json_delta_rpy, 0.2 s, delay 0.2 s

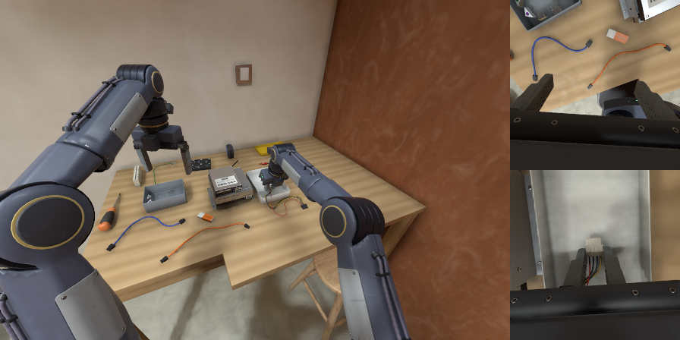R 691 26 23, 33 18 -93, 49 -87 0, 22. L 468 311 242, 0 0 -100, 0 -100 0, 110. Base. Camera 61 12 532, 82 10 -56, 12 -99 0

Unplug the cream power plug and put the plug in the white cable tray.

{"right": {"position": {"x": 0.0, "y": 0.3, "z": -0.1}, "grip": 0.42}}
